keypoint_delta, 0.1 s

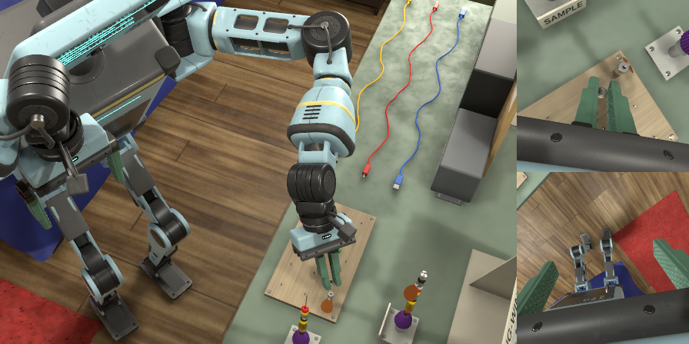R -256 735 497, 0 100 0, -75 0 -66, 110. L 135 1093 541, 21 82 -54, -93 -1 -37, 11. Base. Camera 1142, 0 81 59, 100 1 0

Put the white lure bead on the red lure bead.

R500500500 L478455497513499503503499502 B500500500
